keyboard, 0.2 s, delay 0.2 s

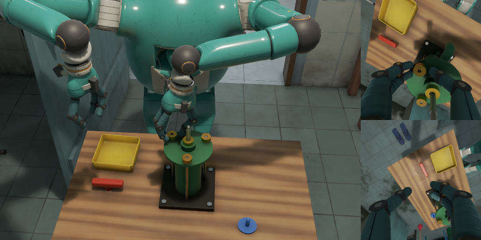R -235 748 834, 0 100 0, 48 0 88, 37, tips 0 -27 145, 12 26 146, -12 26 146. L -25 846 876, -15 99 -6, 93 16 34, 32, tips 0 25 145, 12 -24 146, -12 -24 147. Base. Camera 1049, 0 67 74, 100 1 0

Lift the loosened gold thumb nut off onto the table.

L> f1 x10 thumb 0 -3 0 index 0 3 0 middle 0 3 0
